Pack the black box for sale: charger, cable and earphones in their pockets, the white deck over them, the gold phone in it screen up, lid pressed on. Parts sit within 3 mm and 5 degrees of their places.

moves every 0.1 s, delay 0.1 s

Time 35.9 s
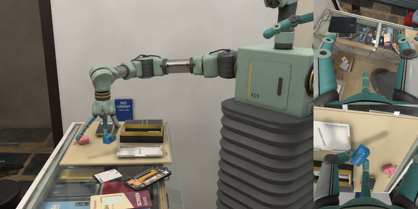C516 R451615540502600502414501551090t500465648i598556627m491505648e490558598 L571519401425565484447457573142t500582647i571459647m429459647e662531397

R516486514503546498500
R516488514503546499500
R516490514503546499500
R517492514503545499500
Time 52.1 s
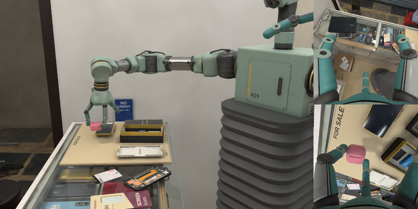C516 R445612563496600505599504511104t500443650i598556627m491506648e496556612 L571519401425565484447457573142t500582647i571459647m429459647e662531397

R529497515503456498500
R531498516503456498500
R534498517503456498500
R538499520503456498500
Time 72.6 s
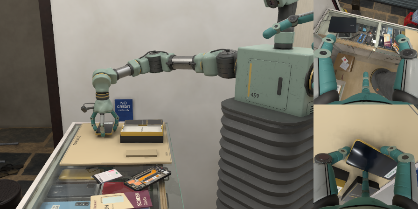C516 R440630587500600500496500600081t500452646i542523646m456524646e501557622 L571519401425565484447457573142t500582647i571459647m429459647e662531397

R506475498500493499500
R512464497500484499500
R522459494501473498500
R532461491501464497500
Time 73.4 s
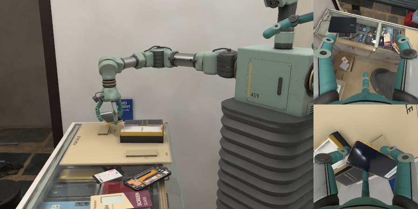C516 R454613583504600502445501584081t500452646i542523646m456524646e506552629 L571519401425565484447457573142t500582647i571459647m429459647e662531397

R550491486499454495500
R555493485499454495500
R561495483498455495500
R566497482497458495500
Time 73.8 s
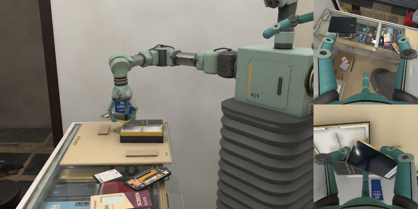C516 R470611579507600503412505547081t500452646i542523646m457525646e510551633 L571519401425565484447457573142t500582647i571459647m429459647e662531397

R564500482498466496500i478491495m522490496
R557501485498474497500
R545501488499482498500
R532501491499488498500
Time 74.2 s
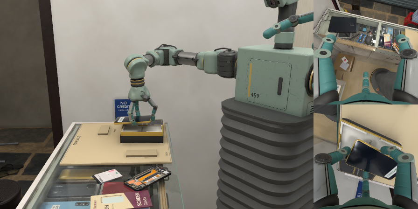C516 R489611573510599504401509511081t500452646i542524646m457525646e513551635 L571519401425565484447457573142t500582647i571459647m429459647e662531397

R520500495
hold
hold
hold
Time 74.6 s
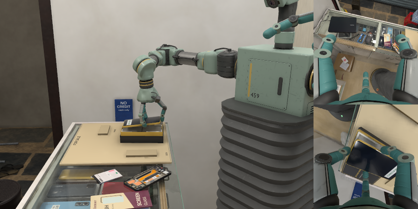C516 R495612571511599504401511503081t500452646i542524646m457525646e513551635 L571519401425565484447457573142t500582647i571459647m429459647e662531397

hold
R501501501
R501504501500499501500
R501507501
R501508500
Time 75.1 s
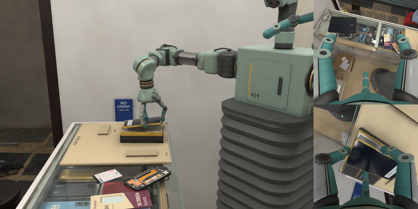C516 R495613572511599504401511503081t500452646i542524646m457525646e513551636 L571519401425565484447457573142t500582647i571459647m429459647e662531397

R501507500t500513498i478491495m523491496
R501505500
R500503499
R500501498
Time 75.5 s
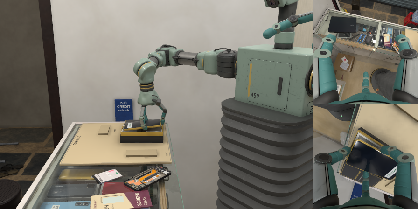C516 R495616571510599504401510502081t500452646i542524646m457525646e513552635 L571519401425565484447457573142t500582647i571459647m429459647e662531397

R499501499498500501500
R499500500496500501500
R499500502495500501500
R500500502
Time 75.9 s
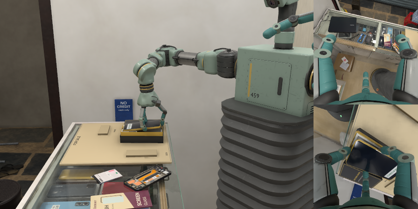C516 R494617571510599502401510502081t500453646i542524646m457525646e514552636 L571519401425565484447457573142t500582647i571459647m429459647e662531397

R500501502497500501500
hold
R501500501
hold
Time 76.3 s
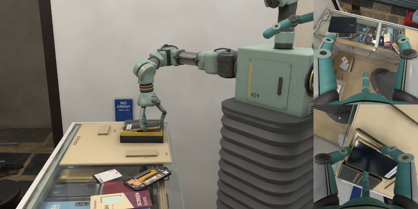C516 R494617571509600499400509502081t500452646i542524646m457525646e515551637 L571519401425565484447457573142t500582647i571459647m429459647e662531397

R501499500i477492496
hold
R501499500500500500500
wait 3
R501498501
hold
Ri477491495m524492496
hold
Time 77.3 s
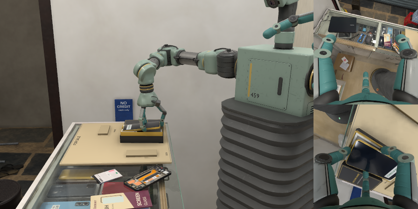C516 R494617572510600499400510502083t500452646i542525647m456526647e515552637 L571519401425565484447457573142t500582647i571459647m429459647e662531397

hold
Rt500506500i488496499m512495499
Rt500499500i499500500m500499500
Rt500498500i501501500m499500500
Rt500497500i502501500m498501500
Rt500497500i503502500m498502500
R501499501t500495500i503502500m497502500
Rm499501500
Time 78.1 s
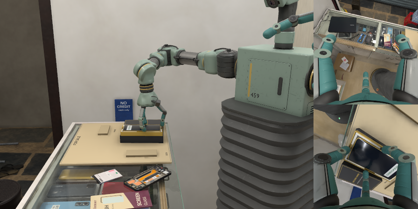C516 R494617572509600499400509502089t500449646i545526647m454527647e515551638 L571519401425565484447457573142t500582647i571459647m429459647e662531397

Rt500498500
hold
hold
R501493500t500492500i508504500m493504500
R501485500500501500500t500483500i515508500m486508500
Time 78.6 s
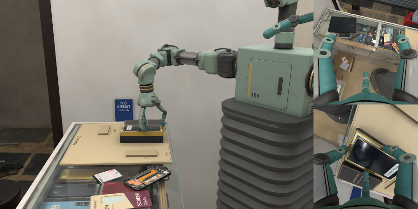C516 R494617572509600499400510502096t500444646i548528647m452528647e515551638 L571519401425565484447457573142t500582647i571459647m429459647e662531397

R501473502501505501500t500477500i520512500m480511500
R501464505502512503500t500483501i517510500m483510500
R500463512504523506500
R499467519505533510500t500494499i504502499
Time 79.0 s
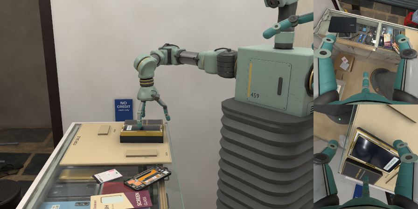C516 R494608573507600500401507513142t500421647i570541647m430541647e516550639 L571519401425565484447457573142t500582647i571459647m429459647e662531397

R498477525505540512500t500497499m499500500e515500513
R497485527504543513500e518502515
R497493529502543514500e520504516
R497497529501543514500e522503516
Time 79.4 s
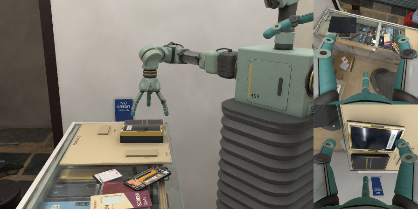C516 R492602581494600504416493554142t500418646i571541646m429541647e522550644 L571519401425565484447457573142t500582647i571459647m429459647e662531397

R497502531500543515500e526504517 Le499500499
R497506533498544515500e529505518
R497511537497544516500e534507518
R496517540495542517500e539509519
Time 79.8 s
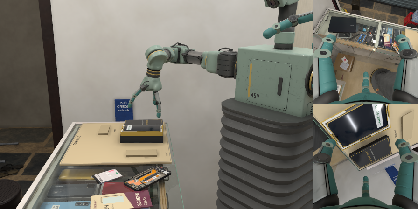C516 R490604591481598509453483586142t500418646i571541646m429541647e532552649 L571519401425565484447457573142t500582647i571459647m429459647e662531397

R495522543495538516500e543511521
R495526543495532514500e542512518
R496526538496524510500e535514513
R497523531497517507500e527511509
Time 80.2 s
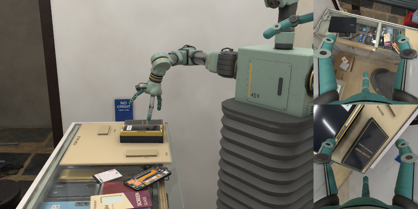C516 R488612605471595513491483598142t500418646i571541646m429541647e545556655 L571519401425565484447457573142t500582647i571459647m429459647e662531397

R498515519498510505500
R500508510
hold
hold
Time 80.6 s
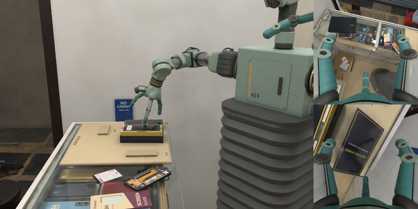C516 R487616609468594515500485599142t500418646i571541646m429541647e549558657 L571519401425565484447457573142t500582647i571459647m429459647e662531397

R501499501500500500500
hold
R500499501500500499500
R499500502499500497500
R497501502497500494500
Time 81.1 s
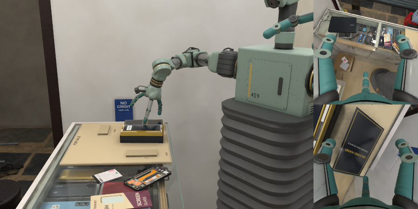C516 R487616610468594515500485599142t500418646i571541646m429541647e549557657 L571519401425565484447457573142t500582647i571459647m429459647e662531397

R496502503495500489500
R495504503493500486500
R494508504492500483500
R494512503491500481500
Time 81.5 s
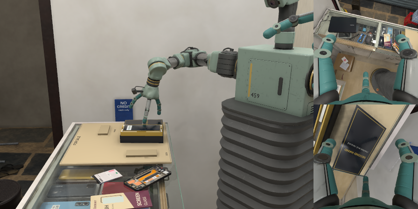C516 R486617610480597510498490599142t500418646i571541646m429541647e546557656 L571519401425565484447457573142t500582647i571459647m429459647e662531397

R495520503492500482500
R497525502493500486500e483503493
R499525502496500491500e487506494
R500520501
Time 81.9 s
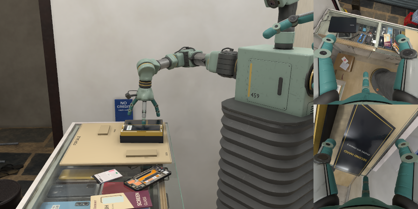C516 R485624611498600501497499600142t500418646i571541646m429541647e541557654 L571519401425565484447457573142t500582647i571459647m429459647e662531397

R501512501
R502506500
hold
hold
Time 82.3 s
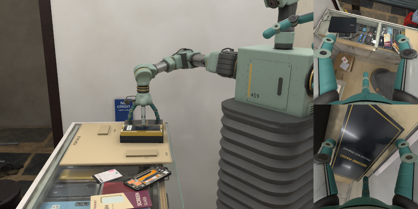C516 R485628611500600500497500600142t500418646i571541646m429541647e540558653 L571519401425565484447457573142t500582647i571459647m429459647e662531397

hold
hold
Rt500510500i492495500m507496499
Rt500513500i489494500m510494499
Rt500512500i490494500m510495500
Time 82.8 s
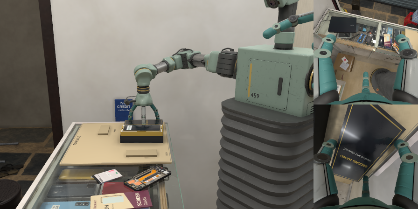C516 R485629611500600500497500600132t500426647i564537647m436537647e540558653 L571519401425565484447457573142t500582647i571459647m429459647e662531397

Rt500495500i490494500m506497500
Rt500498501i498498501m502498501
Rt500504502i497497502m505496502
Rt500509502i493496502m508495502
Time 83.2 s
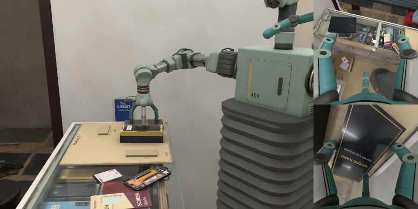C516 R485629611500600500497500600126t500425647i559534647m440535647e540558653 L571519401425565484447457573142t500582647i571459647m429459647e662531397

hold
Rt500508501i492494501m509494501
Rt500509501m508493500
hold
Rm505493500
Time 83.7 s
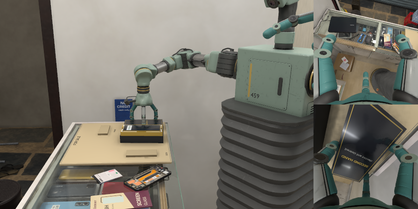C516 R485629611500600500497500600120t500426647i555533648m445534647e540558653 L571519401425565484447457573142t500582647i571459647m429459647e662531397

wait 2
R501495500i496494500m504493501
R501489500
R501476498
R501464495500501500500
R500455482501501499500
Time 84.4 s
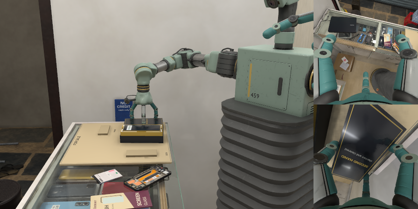C516 R485625611500600500497500600120t500426646i555533647m444534647e540557654 L571519401425565484447457573142t500582647i571459647m429459647e662531397

R500453469502502499500
R500462459503502499500i497494501m504492501
R501475456503502499500
R501487462
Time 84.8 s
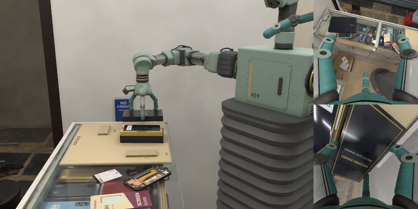C516 R485612601501600502499498600120t500426646i555533647m444534647e532553650 L571519401425565484447457573142t500582647i571459647m429459647e662531397

R501493471
R501497482i498493500m503493501
hold
R501499497500500500500
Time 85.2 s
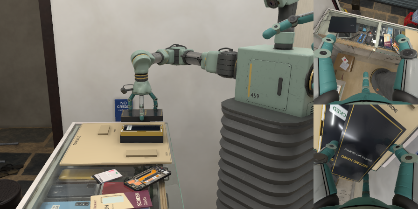C516 R485610592502600504500496600120t500426646i555533647m444533647e526553646 L571519401425565484447457573142t500582647i571459647m429459647e662531397

hold
R501498500
hold
R501498499
R501499493
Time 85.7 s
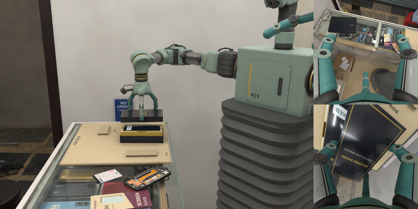C516 R485610592502600504500496600120t500426646i555533647m444533647e526553646 L571519401425565484447457573142t500582647i571459647m429459647e662531397

R501499484501501500500
R501500473502501500500
R501501464503502499500
R500503463503502499500
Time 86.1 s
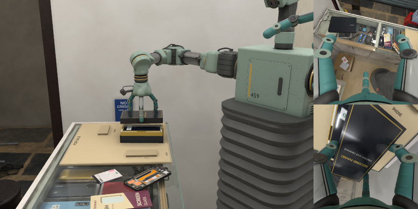C516 R485610585502600506501494600120t500426646i555533647m444533647e520552642 L571519402425565484447457573142t500582647i571459647m429459647e662531397

R501504467
R501506478
R502508489
R502510497
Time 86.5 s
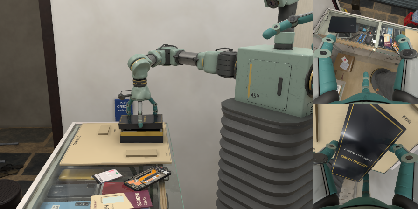C516 R484612577503600508503492600120t500426646i555533647m444533647e513551636 L571519401425565484447457573142t500582647i571459647m429459647e662531397

R502510500
R502507500
R503503500
R504501500500500502500
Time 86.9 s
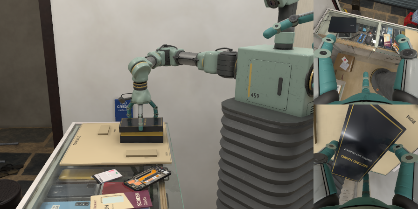C516 R485615576503600507503493600120t500425646i555533647m444533647e513552636 L571519401425565484447457573142t500582647i571459647m429459647e662531397

R504501500500500503500
R503501502
R501501504499500502500
R501502504497500501500
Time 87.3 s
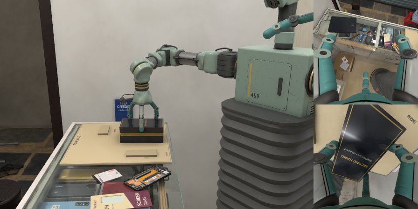C516 R485616577500600507503493600120t500425646i555533647m444533647e514552637 L571519401425565484447457573142t500582647i571459647m429459647e662531397

R500503504495500500500
R501505502494500500500
R501506501495500500500
R501507501
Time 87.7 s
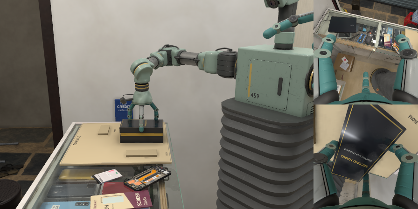C516 R485618577500600502503498600120t500425646i555533647m444533647e517552639 L571519401425565484447457573142t500582647i571459647m429459647e662531397

R501507501
hold
R501502500
hold
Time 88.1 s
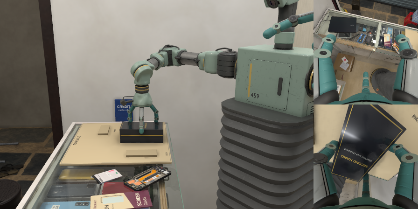C516 R485620577500600501503499600120t500425646i555533647m444533647e517552639 L571519401425565484447457573142t500582647i571459647m429459647e662531397

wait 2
Rt500508502i499496501m502495501
Rt500503501i500498500m501498500
Rt500499500i501500500m499500500
Rt500498500i502501500m498501500
Rt500497500i503502500m497501500
Rt500496500i504502500m496502500
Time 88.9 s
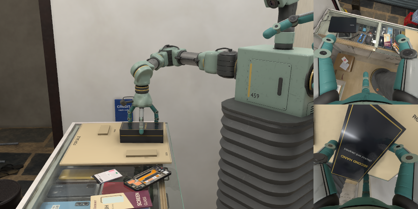C516 R485620577500600501503499600125t500422646i557534647m442535647e517552639 L571519401425565484447457573142t500582647i571459647m429459647e662531397

Rt500495500i511505500m490505500
Rt500499500
Ri507503499
Rt500503500m498500499
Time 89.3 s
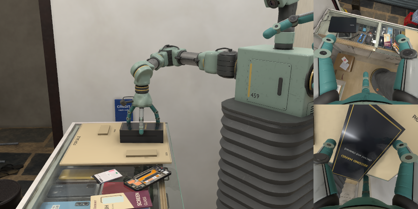C516 R485620577500600501503499600142t500421646i568539647m432539647e517552639 L571519401425565484447457573142t500582647i571459647m429459647e662531397

hold
Rt500501501
R501498501
R501494501
R501489501
R501483500
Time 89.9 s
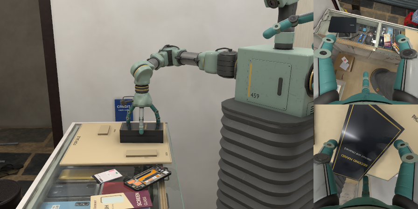C516 R485619577500600501503499600142t500421647i568539647m432539646e517552640 L571519401425565484447457573142t500582647i571459647m429459647e662531397

R501480498499500500500
R501482485
R500487472
R499493460
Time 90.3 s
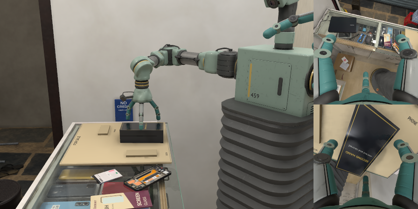C516 R485613574500600500503500600142t500421647i568539647m432539646e515552638 L571519402425565484447457573142t500582647i571459647m429459647e662531397

R499498457e468495468 Le500500500
R500503467
R500505481
R501505494
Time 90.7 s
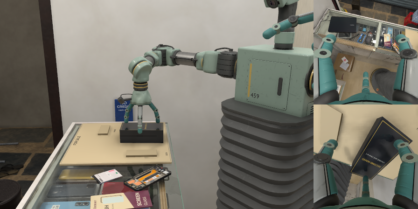C516 R485614563500600500503500600142t500421647i568539647m432539646e507550630 L571519401425565484447457573142t500582647i571459647m429459647e662531397

hold
hold
hold
R501499500
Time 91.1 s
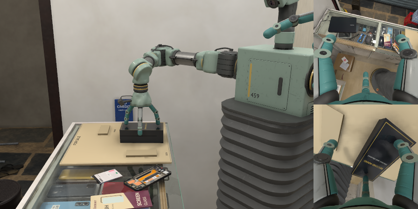C516 R485615562500600500503500600142t500421647i568539647m432539646e507551629 L571519402425565484447457573142t500582647i571459647m429459647e662531397

hold
R501499500
R501501501
R501504501
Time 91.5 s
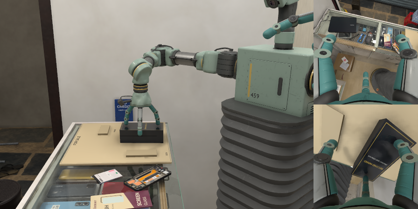C516 R485615562500600500503500600142t500421647i568539647m432539646e507551629 L571519401425565484447457573142t500582647i571459647m429459647e662531397

R501507501
R501508500
R501508500
R501509501
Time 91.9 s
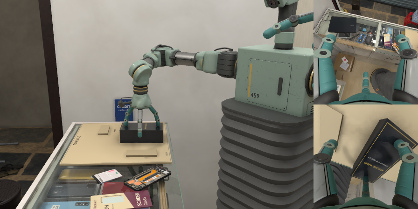C516 R485617562500600500503500600142t500421647i568540646m432540646e507551629 L571519401425565484447457573142t500582647i571459647m429459647e662531397

Rm500499501
hold
R501507502i500498501
Ri500497501
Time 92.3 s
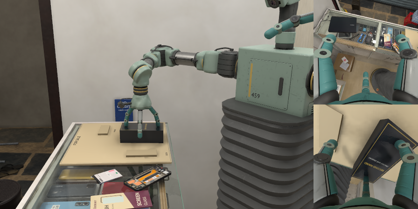C516 R485617562500600502503498600142t500421647i569541646m432541646e506551628 L572519401425565484447457573142t500582647i571459647m429459647e662531397

R501508502m500497501
Ri500496501
Rm500496501
hold
Ri500495501m500495501
hold
R501506503t500497499i502496501m497496501
R501501502i503496501
R501494503497500501500t500498500i503497502m496497501
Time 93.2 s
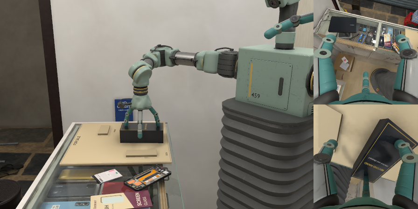C516 R485617562500600502503498600142t500420647i569541646m431541647e506551628 L572519401425565484447457573142t500582647i571459647m429459647e662531397

R501480503t500499500i503497501
R501465502497500502500m497498500
R503447502498500506500i500501499m500501499
R505437502498500510500i499503499m501503499
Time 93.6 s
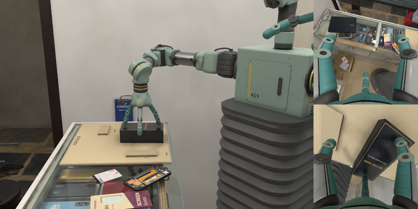C516 R484611563499600500503500600142t500418646i572538648m427538647e508550630 L571519401425565484447457573142t500582647i571459647m429459647e662531397

R507442502497500514500
R508455502497500516500
R508473502497500515500
R506485501498500512500
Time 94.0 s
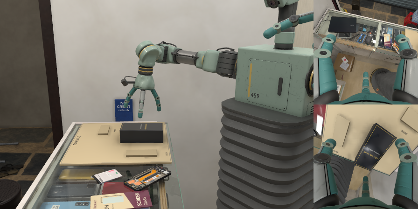C516 R486594563485599497502503600142t500418646i571541647m429541646e510548633 L571519401425565484447457573142t500582647i571459647m429459647e662531397

R505493501499501508500
hold
hold
hold
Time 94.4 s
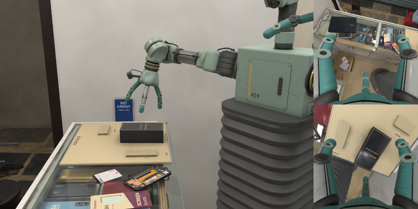C516 R487592563476597496503505600142t500418646i571541647m429541646e511548634 L571519401425565484447457573142t500582647i571459647m429459647e662531397

hold
hold
hold
R501499501
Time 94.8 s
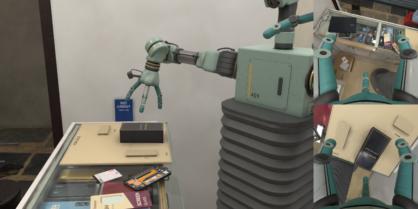C516 R487592563476597496503505600142t500418646i571541647m429541646e511548634 L571519401425565484447457573142t500582647i571459647m429459647e662531397

hold
hold
R501499501
hold
